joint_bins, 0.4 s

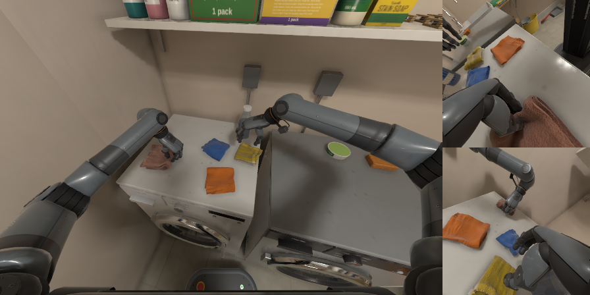R joints 63 65 -61 102 103 -51 -28, 600 -118 974, 2 6 -100, 34 94 6, 51, tips 17 13 124, 27 81 125, 6 81 124, -16 81 121. L joints 41 44 -33 86 77 -91 -65, 585 235 872, 4 28 -96, 15 95 28, 7, tips 14 -29 124, 24 -52 125, 6 -53 126, -13 -48 121. Torso joints 660. Base. Head 0 46. Camera 131 0 1416, 70 0 -72, 0 -100 0

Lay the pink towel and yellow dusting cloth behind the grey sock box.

128 128 128 128 128 128 128 136 128 128 128 128 128 128 128 128 128 128 128 128 129 129 130 128 130 126 128 1 128 127 128 128 129 127 128 130 127 128 128 128 128 128 128 128 128 128
